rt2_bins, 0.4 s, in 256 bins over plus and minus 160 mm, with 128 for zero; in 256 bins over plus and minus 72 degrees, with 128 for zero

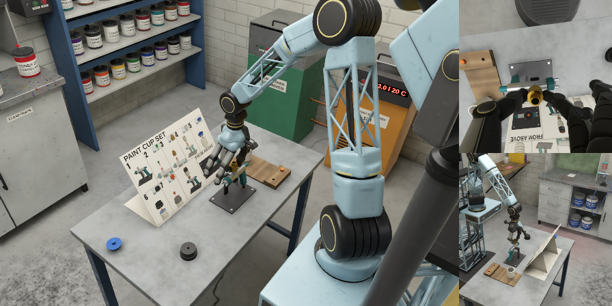R 568 -169 183, -1 0 -100, 14 99 0, 23, tips 0 -25 175, 30 107 169, 0 21 178, -30 107 170. Base. Camera -54 656 1064, 48 -62 -62, -78 -63 2

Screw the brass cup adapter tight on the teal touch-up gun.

0 128 128 128 128 128 61 242 128 128 128 128 121 132 128 128 128 128 123 131 128 128 128
